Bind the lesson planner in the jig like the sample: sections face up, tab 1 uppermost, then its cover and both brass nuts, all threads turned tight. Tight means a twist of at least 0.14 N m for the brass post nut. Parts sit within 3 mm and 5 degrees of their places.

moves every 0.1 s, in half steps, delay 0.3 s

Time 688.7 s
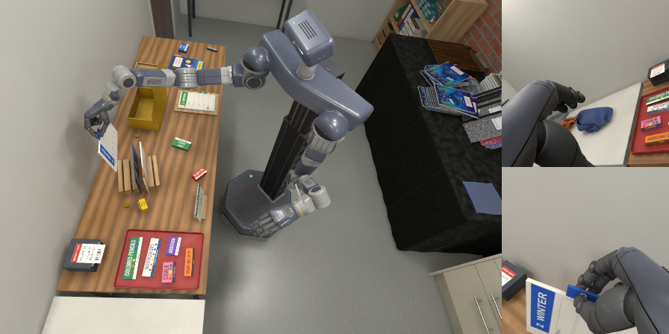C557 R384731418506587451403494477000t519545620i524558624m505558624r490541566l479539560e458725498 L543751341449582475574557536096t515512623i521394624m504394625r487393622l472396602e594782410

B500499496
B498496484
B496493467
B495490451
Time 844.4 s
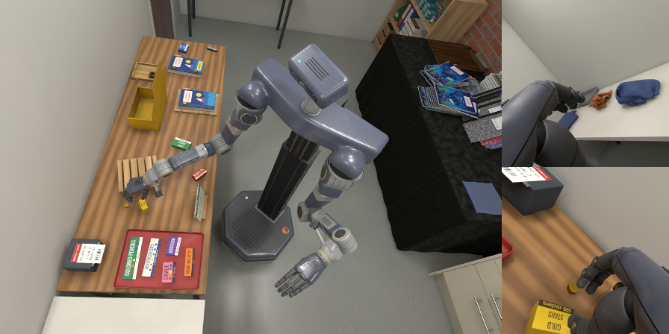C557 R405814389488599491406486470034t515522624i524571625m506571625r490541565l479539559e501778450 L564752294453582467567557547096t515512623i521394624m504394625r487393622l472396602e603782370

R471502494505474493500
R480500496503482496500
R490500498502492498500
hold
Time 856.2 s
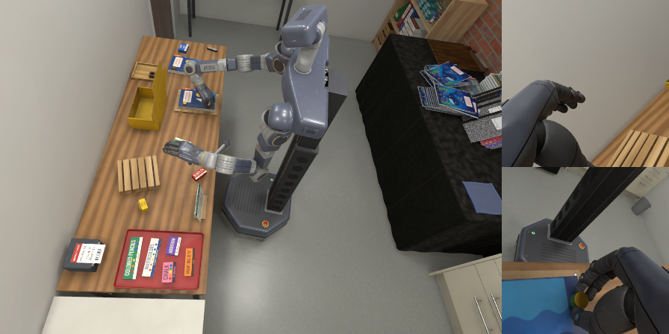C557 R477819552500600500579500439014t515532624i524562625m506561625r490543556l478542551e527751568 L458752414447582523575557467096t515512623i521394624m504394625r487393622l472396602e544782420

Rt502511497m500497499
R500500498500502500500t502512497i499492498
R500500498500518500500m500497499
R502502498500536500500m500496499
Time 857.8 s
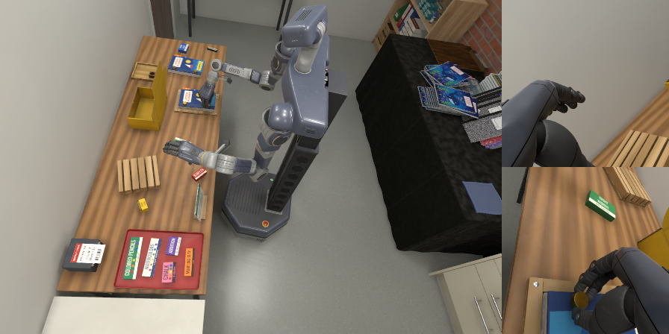C557 R478820552500600499448499414013t514532624i524561625m506560625r490543556l478542551e562772562 L459751414447582523575557467096t515512623i521394624m504394625r487393622l472396602e544782420

hold
hold
Re494506487
Re488516467
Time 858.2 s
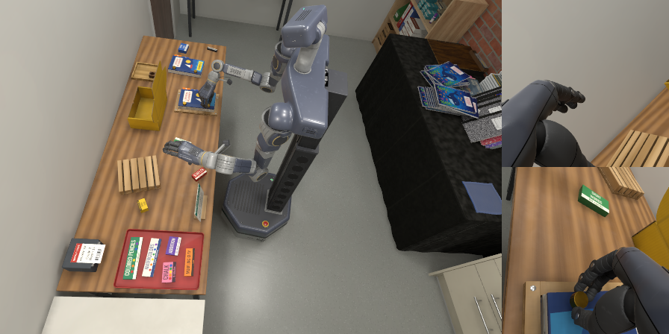C557 R477820552500600499446500416013t515533624i524562625m506560624r490543556l478542551e563773560 L458752414448582523575557467096t515512623i521394624m504394625r487393622l472396602e544782420

Re486518458
Re483516460
Re483512464
R504498499e484510466
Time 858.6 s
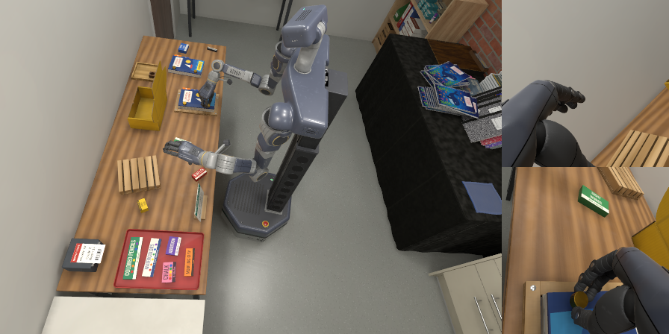C557 R478820552500600499446499416013t515533624i524562625m506560624r490543556l478542551e562775556 L458752414447582523575557467096t515512623i521394624m504394625r487393622l472396602e544782420

Re484508468
Re483506470
Re483506472
R502496500502500500500e483504472
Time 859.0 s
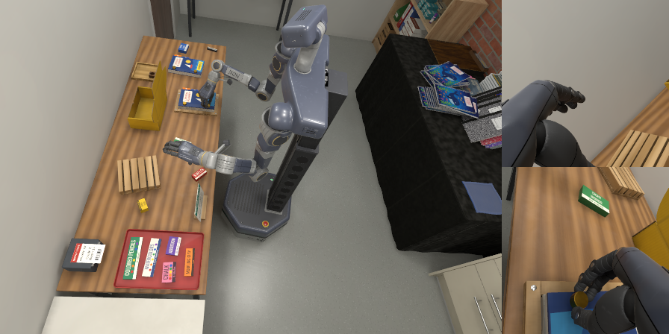C557 R478820552500600499446499416013t515533624i524562625m506560624r490543556l478542551e559778548 L458751414447582523575557467096t515512623i521394624m504394625r487393622l472396602e544782420

Re483504474
Re482502476
R504496501e482500476
Re482500476
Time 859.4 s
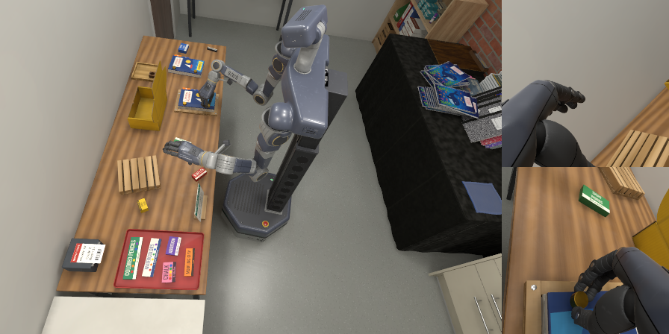C557 R477820552500600500446500416013t515533624i524562625m506560624r490543556l478542551e555779541 L458752414448582523575557467096t515512623i521394624m504394625r487393622l472396602e544782420

Re480500478
Re480498478
Re480498478
Ri498490497e480496478
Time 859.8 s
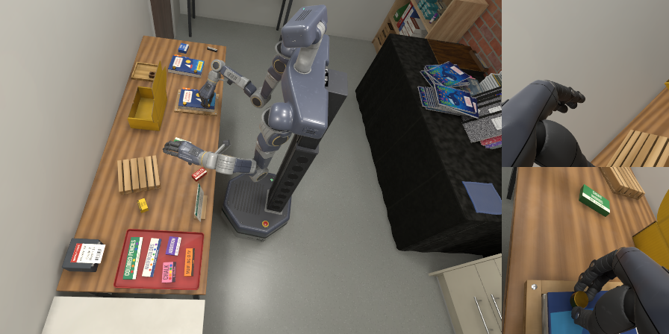C557 R478820552500600500446500416013t515533624i524562625m506560625r490543556l478542551e552780536 L458752414448582523575557467096t515512623i521394624m504394625r487393622l472396602e544782420

Re478496477
Re476494477
Re474494477
R502496502e474492477
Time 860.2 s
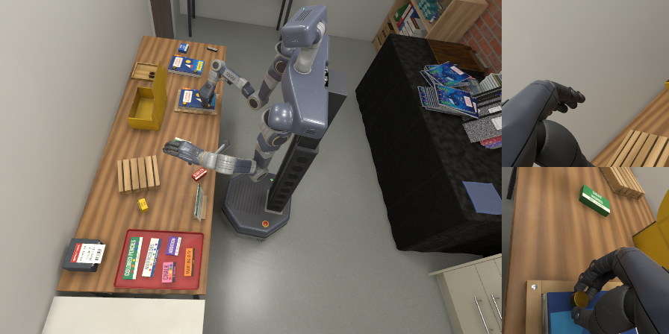C557 R478820552500600500446500416013t515533624i524562625m506560625r490543556l478542551e548779530 L458751414447582523575557467096t515512623i521394624m504394625r487393622l472396602e544782420

Re472490476
Re470488474
Re468486473
R502496500500508500500e478490475
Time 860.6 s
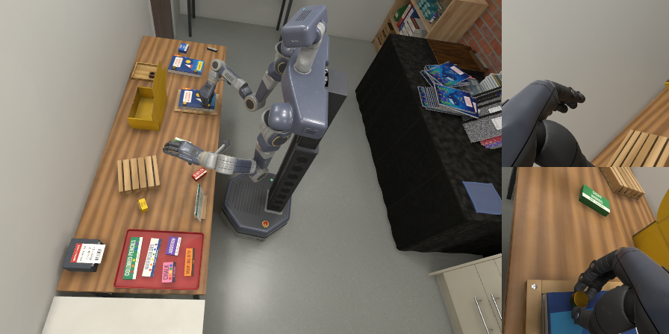C557 R478820552500600500446499416013t515533624i524562625m506560625r490543556l478542551e543778525 L458752414448582523575557467096t515512623i521394624m504394625r487393622l472396602e544782420

R502496500500524500500e505500476
R502498498502548498500
R504500499502580498500
R504498499500594500500t504510497i498492498m500498500
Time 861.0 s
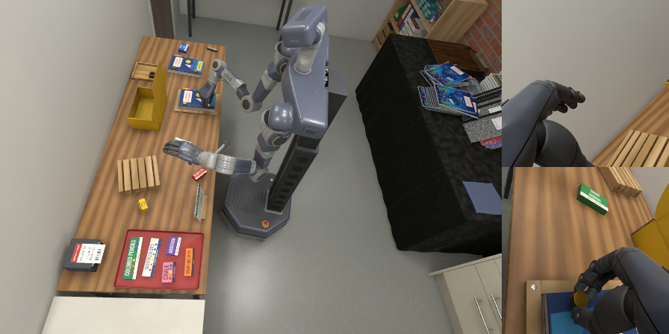C557 R478820552500600499442499418013t515533624i524562625m506560624r490543556l478542551e538776519 L458752414448582523575557467096t515512623i521394624m504394625r487393622l472396602e544782420

R504498501500586500500t504512496i498492497m500497499e609522497
R504500501502576500500t504513496i498491497
R502500500502572500500
R502498500500570500500
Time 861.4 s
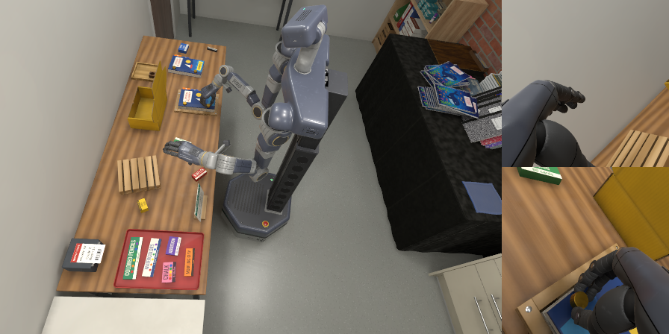C557 R478820552500600500407500463013t515533624i524562625m506560625r490543556l478542551e554780514 L459752414447582523575557467096t515512623i521394624m504394625r487393622l472396602e544782420

R502498500500568500500t503510497i498492498m500498500
R502500500500572500500t503509497i498493498m501499500
R500500498502580502500t502511497i498492498
R500498498502586500500t502510497i499493498
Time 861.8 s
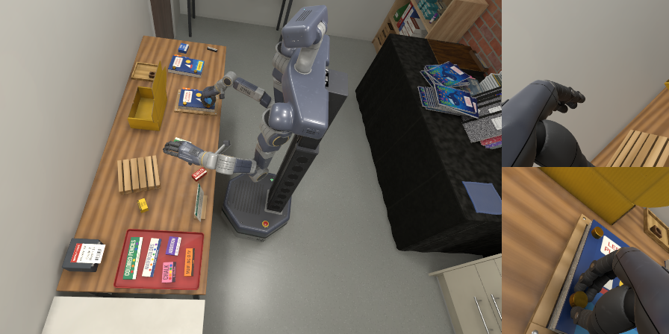C557 R478820552501600500401501516013t516533624i524562625m506559624r490543556l478542551e575782523 L459752414447582523575557467096t515512623i521394624m504394625r487393622l472396602e544782420

R500498498500594500500t502512496m500499499
R500500500500604500500t503513496m500498499
R498498498500608500500t503514496i499493498
R500498498500608500500i499493497e393478402
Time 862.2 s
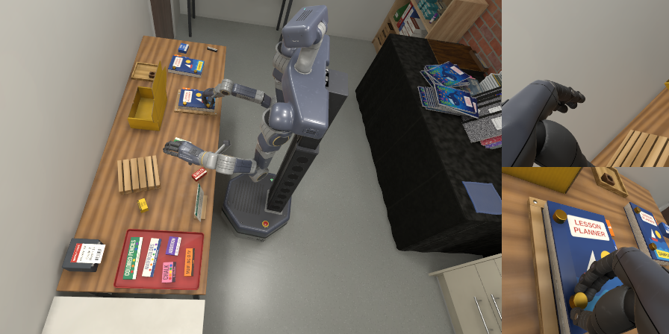C557 R478820551500600500427500569014t515531624i523561625m507559625r490543556l478542551e576782526 L459752414447582523575557467096t515512623i521394624m504394625r487393622l472396602e544782420

R500498498500608500500
R501498496500608498500
R498498498498610498500
R498498500498610500500
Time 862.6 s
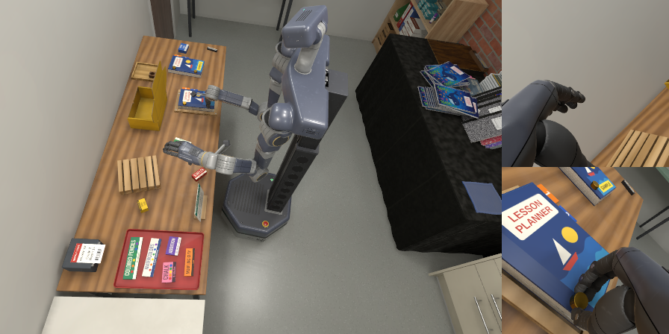C557 R478820551499600500498500600013t515532624i523561625m507560625r490543556l478542551e559780510 L458752414447582523575557467096t515512623i521394624m504394625r487393622l472396602e544782420

R500498500500608500500
R500498500500604500500m499496498
R500496500498572500500
R500496500496530499500
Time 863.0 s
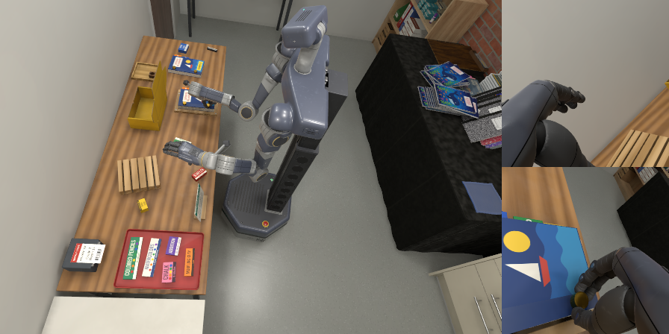C557 R478820551499600500571500570013t514532624i524561625m507560625r490543556l478542551e533769499 L458752413447582523575557467096t515512623i521394624m504394625r487393622l472396602e544782420

hold
hold
R500498500498496500500t504510497
R500498500498490500500t501504499i499497499m500499499
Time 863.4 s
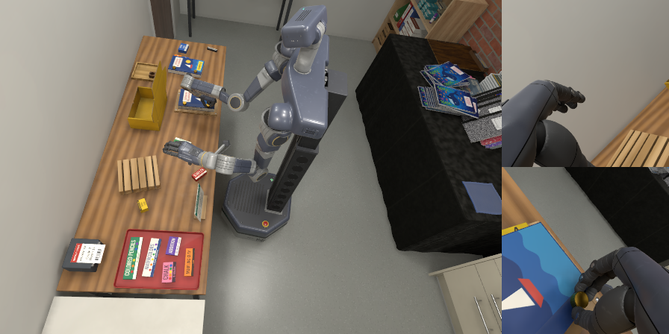C557 R477820551500600501594500535013t514533624i524562625m506560625r490543556l478542551e520760503 L458752414448582523575557467096t515512623i521394624m504394625r487393622l472396602e544782420

R502496500500478502500t500499500i500501500m500501500
R502496500500460502500t500498500i500502500m500502500
R502498500498432500500t500497500i500503500m500503500e557534479
R502500500498404500500t500496500i500503500m500504500
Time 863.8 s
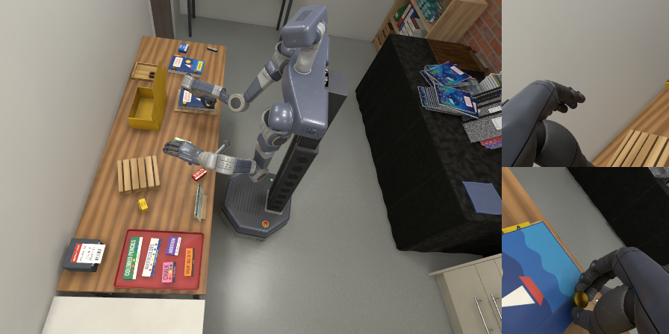C557 R477820551500600500592500540014t515532624i523563625m506561624r490543556l478542551e520761503 L458752414448582523575557467096t515512623i521394624m504394625r487393622l472396602e544782420

R502500500500392500500t500495500i500505500m500506500r500500503l501498502
R504498501500390500500i500502500m500506500r500499504l500499503
R504498503498390500500i500501500m500503500r500497505l501498505
R501500504498390500500r500498505l500499504
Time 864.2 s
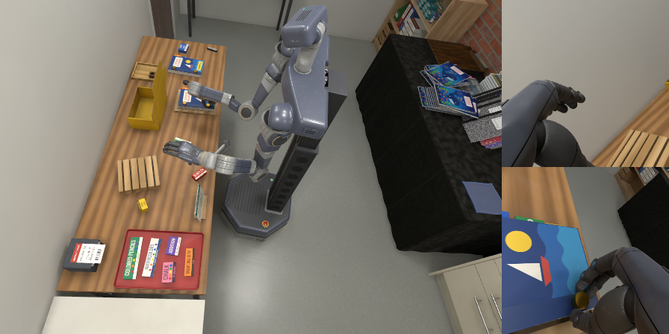C557 R477820551500600500555500584022t515528624i524566625m506565625r490543556l478542551e533769499 L458752414448582523575557467096t515512623i521394624m504394625r487393622l472396602e544782420

R502500502500390500500t500499500r500500504
R504498503498392502500r500501503l500500502
R504498503498396502500i500501500r500500502
R504500501498402500500r500500502l501500502
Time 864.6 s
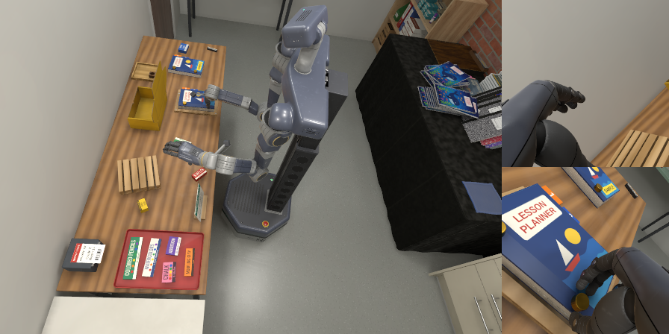C557 R477820552500600500475500597028t515526624i524568625m506569625r490540562l478540556e559780509 L458752414448582523575557467096t515512623i521394624m504394625r487393622l472396602e544782420

R504502501498412500500
R502500502498422502500r500500501e511500508
R501500504498428502500
R502500500500430500500
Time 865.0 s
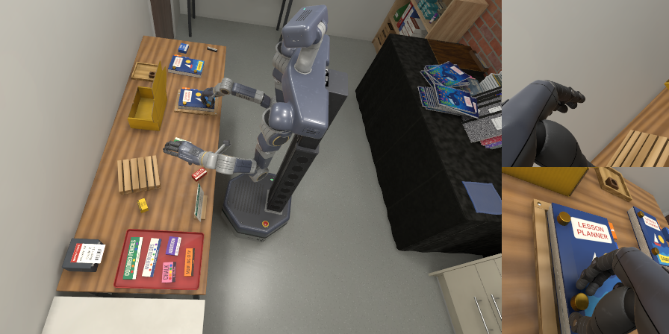C557 R478819551501600500415500552029t515525624i524569625m506569625r490541565l479540558e576782525 L459751414447582523575557467096t515512623i521394624m504394625r487393622l472396602e544782420

R504500499500432500500e432500442
R502500498498430500500e414494449
R502500500500424500500
R500500500500412502500
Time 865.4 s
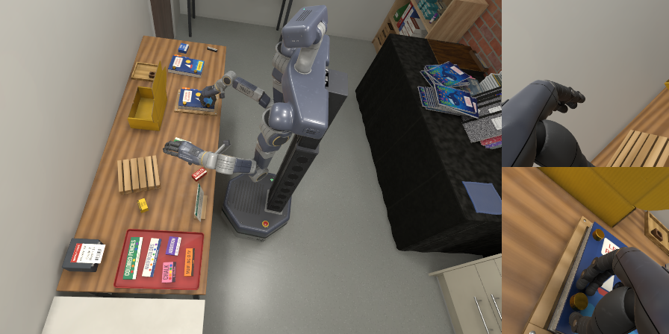C557 R478819552500600500400500501029t515525624i524569625m506569625r490541566l479540559e573782522 L458752414447582523575557467096t515512623i521394624m504394625r487393622l472396602e544782420

R500498498500402502500
R500496502500394502500
R502498502500390500500
R504498503500390500500
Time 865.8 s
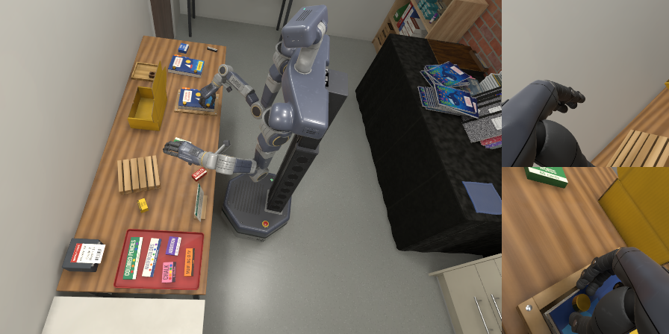C557 R478820552500600500418500443029t515525624i524569625m506569625r490541566l479540559e552780515 L458752414447582523575557467096t515512623i521394624m504394625r487393622l472396602e545782420

R504498503500400500500e440468547
R504498501500434500500
R502498498500464500500
R502500498500476500500
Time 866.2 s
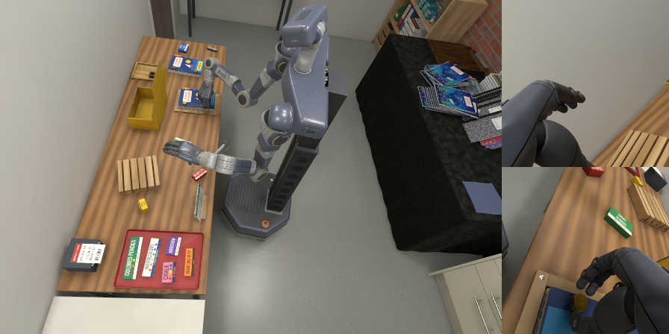C557 R477819552500600500485500401029t515525624i524569625m506569625r490541566l479540559e532773525 L458752414448582523575557467096t515512623i521394624m504394625r487393622l472396602e545782420

R502500500500476500500
R498498502500476502500e504498531
R498498500500478502500e521504551
R504500499500478500500e521504551
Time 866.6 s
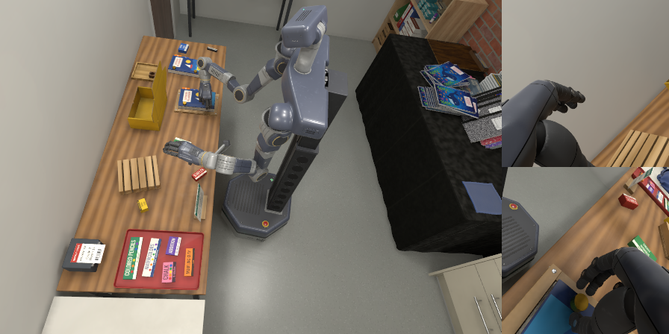C557 R478819552500600500514500401029t515525624i524569625m506569625r490541566l479540559e527770529 L459752414447582523575557467096t515512623i521394624m504394625r487393622l472396602e544782420

R505500497498476500500e510498541
R502500498498476500500e503494537
R500498498500464500500e499486547
R500498498500450500500e494476554
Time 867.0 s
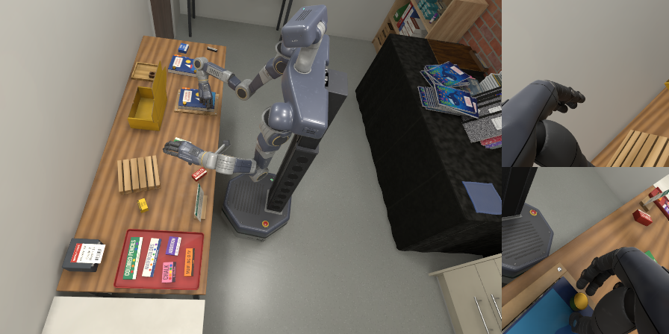C557 R477819552500600500532500405029t515525624i524569625m506569625r490541566l479540559e530770538 L458752414448582523575557467096t515512623i521394624m504394625r487393622l472396602e545782420

R502500500500444502500e488470551
R502500500500448500500e486472538
R504500501500470500500
R502498498
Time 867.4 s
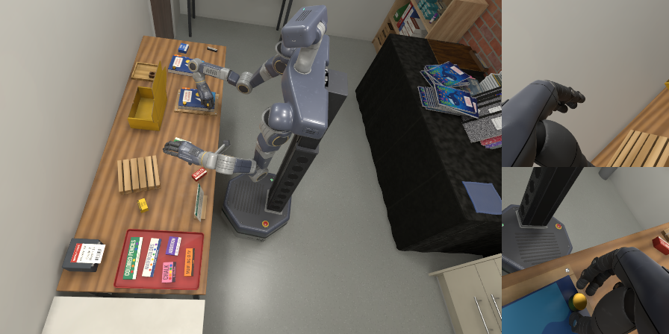C557 R477819552500600500559500420029t515525624i524569625m506569625r490541566l479540559e530767547 L458751414447582523575557467096t515512623i521394624m504394625r487393622l472396602e544782420

R502498498
R502498498500500500500
Rt500504500i500496500m500496500
Ri500490500m500491500
Rt500504500m500494500
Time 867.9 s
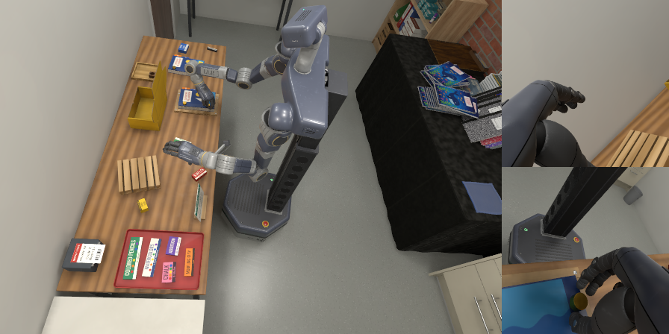C557 R477819552500600500573500432029t515525624i524569625m506569625r490541566l479540559e528764552 L458752414447582523575557467096t515512623i521394624m504394625r487393622l472396602e544782420

Rt500504500i500495500m500496500
Rt500504500i500501500m500497500
Rt501500500i500499500m500501500
Rt501504499i499496499m500499500r500500499
Rt501506498i499494499m500498499r500500497l500500497
R502500500500504500500t500505498i499496498m500498499
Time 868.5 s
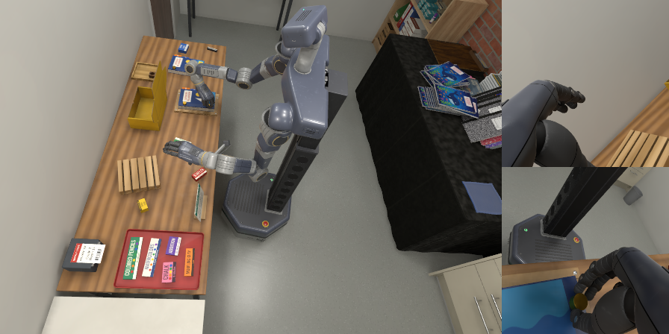C557 R477819552500600500573500432017t515530625i524562626m506561625r490541566l479540559e528764552 L458752414447582523575557467096t515512623i521394624m504394625r487393622l472396602e544782420

R502500500500518500500t500506499i499495499m500497500r500500497
R502498500500540500500m500498500r500500497l501501498
R502498500500572500500t501507499i499494499m500497499l501501498
R502500498500596500500t502508498m500496498r500500497l501501498
R502500498502606500500t502509497i499493498l500500498
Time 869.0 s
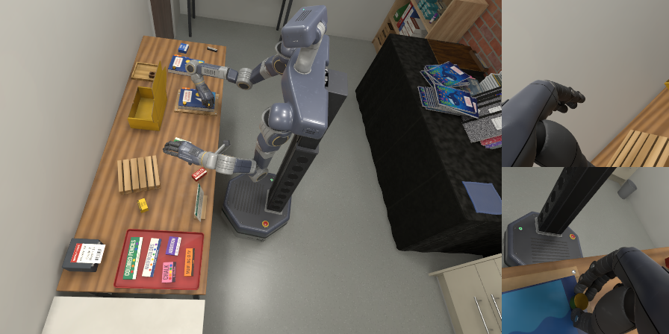C557 R477819552500600500566500425015t514530624i524561625m506560625r490541562l479540556e529765552 L458752414448582523575557467096t515512623i521394624m504394625r487393622l472396602e544782420

R502500498502608500500i499494498r500501497l500500498
R502500498500610500500t502510497l500500498
R502500498500610500500t503512497i499493498r500501498
R502500498500608498500t503513496m500496498r500501498l500501499
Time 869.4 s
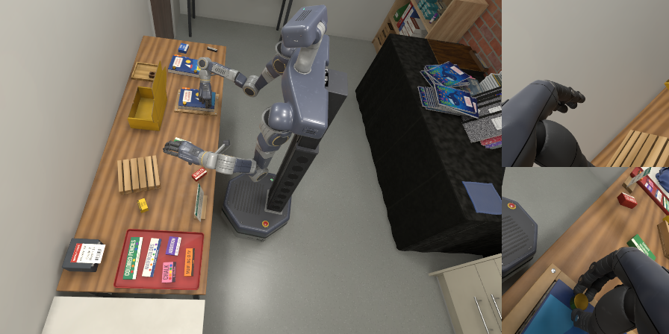C557 R477820552500600500501500400014t514530624i524560626m506560625r490541559l479541553e540772548 L459751414448582523575557467096t515512623i521394624m504394625r487393622l472396602e544782420

R502500498500608498500t503514496m500495498l500501499
R502502498500608498500i498493497r499501499
R503502496502606498500r499501499
R503500496502598498500
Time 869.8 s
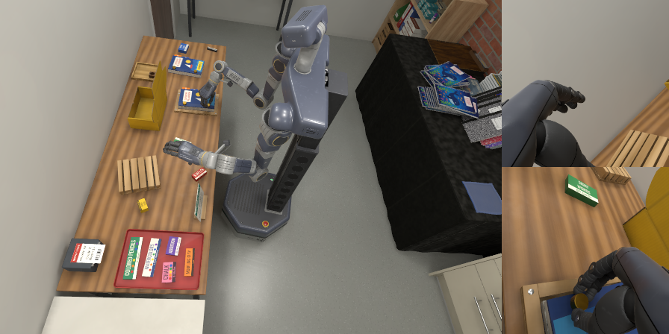C557 R478820553500600500427500432014t514531624i524560626m506560625r490542557l478541552e556781535 L458752414448582523575557467096t515512623i521394624m504394625r487393622l472396602e544782420

R503500496502590500500
R503502496500586498500
R503502496500584498500
R501502496502584498500t504512497i499491498
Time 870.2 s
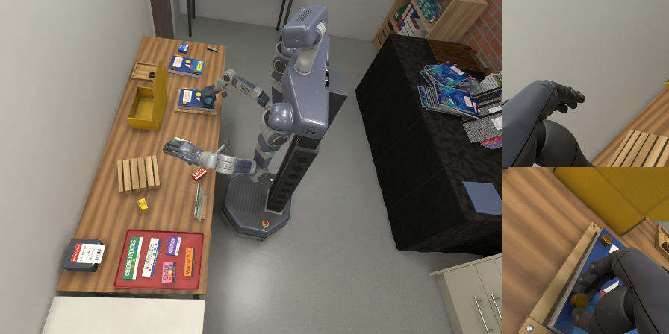C557 R478819553500600500400500502014t514532624i524560625m506560625r490543556l478542551e571782523 L458752414448582523575557467096t515512623i521394624m504394625r487393622l472396602e544782420

R501502496502586498500
R500502498502590498500
R500502498501596496500
R501502496501604496500
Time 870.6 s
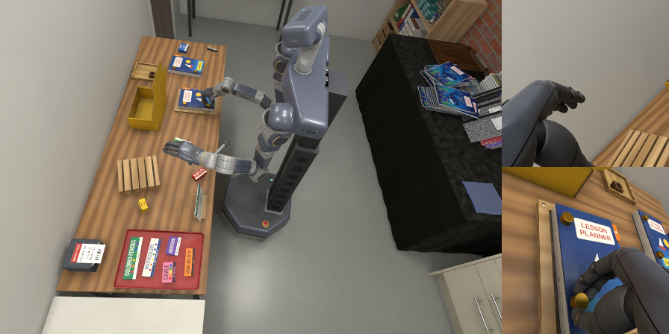C557 R478819552499600499421500562013t514532624i524560626m506560625r490543556l478542551e576782521 L458752414447582523575557467096t515512623i521394624m504394625r487393622l472396602e544782420

R501500496503608496500
R499500494503608496500
R499500494500604498500
R499498494500596498500e405470506
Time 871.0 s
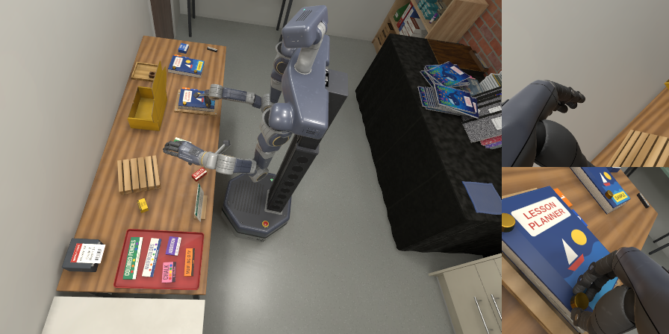C557 R478820552499600499484501599013t515531624i525559626m506559625r490543556l478542551e564782527 L458752414447582523575557467096t515512623i521394624m504394625r487393622l472396602e544782420

R499496496500584498500e418470490
R499496496500566498500e438474461
R499496496498550498500e451478446
R501498494498542498500e457476449
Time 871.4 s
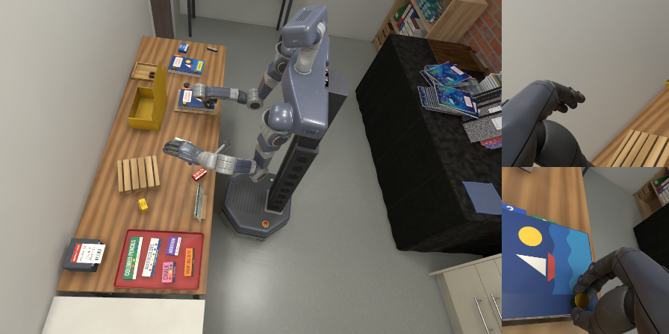C557 R477820552499600501555500583013t515531624i525559626m506560625r490543556l478542551e543778530 L458752414448582523575557467096t515512623i521394624m504394625r487393622l472396602e544782420

R501498494500540498500e457474457
R499498494500538500500e460472466
R501498494498526500500i497491496
hold
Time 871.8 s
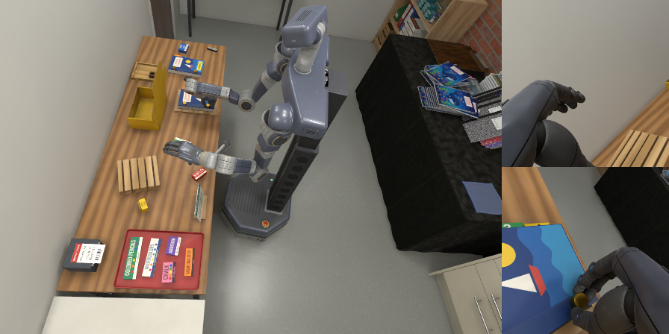C557 R478820551499600500583500556013t515531624i525560626m506559625r490543556l478542551e532773520 L458751414447582523575557467096t515512623i521394624m504394625r487393622l472396602e544782420

hold
Rt502511497i498491497m500497499
Rt501510498i499492498
R500498498500496500500t500504499i499497499m500499499
